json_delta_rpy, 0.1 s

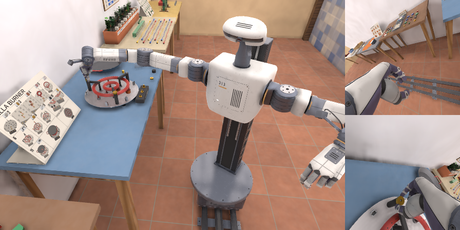R 330 -885 115, 0 1 -100, -25 -97 -1, 12, tips 17 28 125, 15 66 125, 7 43 71, -10 40 63, -21 39 56. L 420 410 223, 0 -1 -100, -94 34 0, 25, tips 15 -27 124, 24 -67 126, 7 -67 126, -10 -40 66, -21 -40 60. Base. Camera 1008 308 819, -62 -47 -63, -59 80 -1

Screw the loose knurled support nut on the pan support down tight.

{"right": {"grip": 0.18, "thumb": {"thumb_x": -5.3, "thumb_y": -0.2, "thumb_z": 0.1}, "index": {"index_x": 3.5, "index_y": 0.2, "index_z": 0.2}}}
